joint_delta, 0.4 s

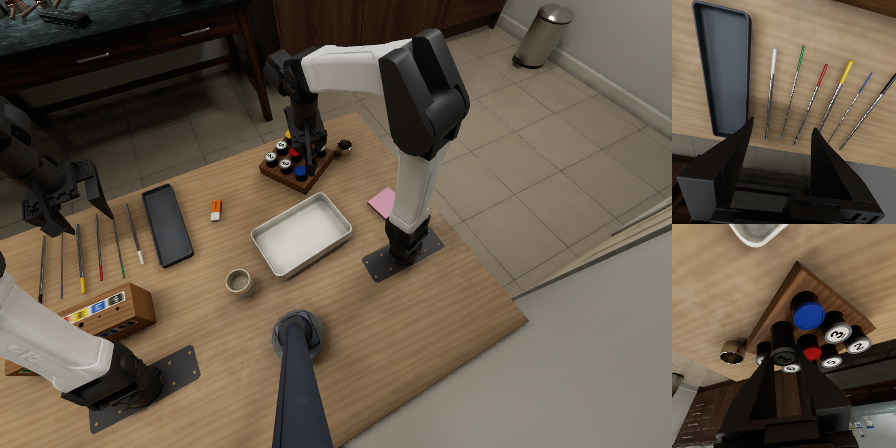R joints 17 7 106 50 100 29, 384 -211 78, 32 -8 -94, 23 97 -1, 31. L joints 1 22 81 75 89 1, 397 293 110, 5 -1 -100, 0 100 -1, 75. Camera -102 -31 627, 43 -23 -87, -47 -88 0

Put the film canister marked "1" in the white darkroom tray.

R544448452589505506497
